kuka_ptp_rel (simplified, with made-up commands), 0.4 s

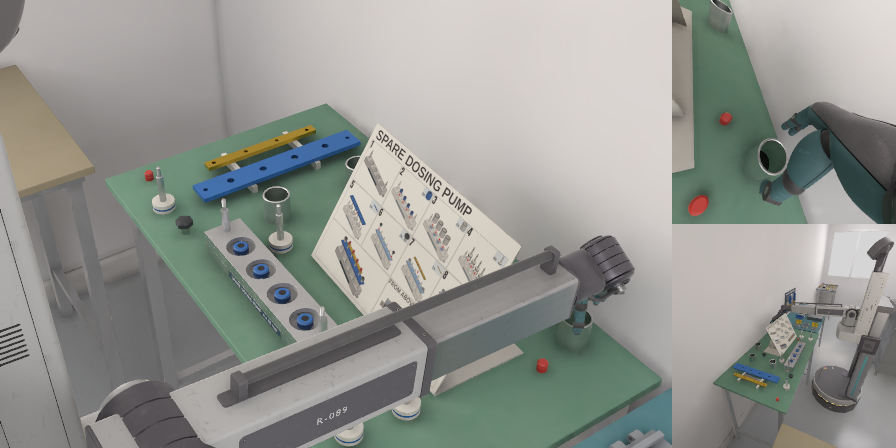R joints -4 85 247 28 -59 -51, 840 143 79, 0 1 -100, 70 72 1, 81, tips 15 0 122, 24 95 122, 6 96 123, -9 31 78, -18 32 70. Torso joints 695. Base. Camera -100 -688 1220, 38 68 -63, 87 -49 -1

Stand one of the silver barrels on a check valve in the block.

PTP_REL {A1 0.05, A2 -1.72, A3 1.9, A4 0.54, A5 1.48, A6 -1.03}
GRIP(52.6)
SET_thumb({thumb_x 0.1, thumb_y 11.4, thumb_z 0.0})
SET_index({index_x 0.0, index_y -13.4, index_z 0.3})
SET_middle({middle_x 0.0, middle_y -13.5, middle_z 0.0})
